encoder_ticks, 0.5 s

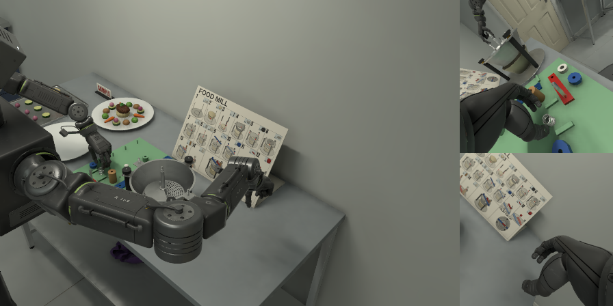R joints 115 78 -124 99 81 -44 20, 534 -418 212, 0 0 -100, 100 9 0, 40, tips 13 13 104, 20 65 105, 5 66 105, -8 34 55, -18 33 50. L joints 80 61 -112 104 114 -36 -63, 426 200 54, 0 0 -100, -9 100 0, 33, tips 12 -17 105, 20 -62 106, 5 -62 106, -8 -34 55, -18 -33 50. Torso joints 841. Base. Camera -224 -929 1063, 62 50 -60, 66 -75 5
3351,2938,637,3176,2973,1550,2276,40,13,13,104,20,65,105,5,66,105,-8,34,55,-18,33,50,2953,2742,769,3233,3342,1636,1328,33,12,-17,105,20,-62,106,5,-62,106,-8,-34,55,-18,-33,50,841,0,0,2048

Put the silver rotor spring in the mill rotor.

3351,2938,637,3175,2973,1550,2276,40,13,13,104,20,65,105,5,66,105,-8,34,56,-18,33,50,2917,2725,773,3206,3346,1657,1303,32,13,-17,105,20,-62,106,5,-62,106,-8,-34,55,-18,-33,50,841,0,0,2048
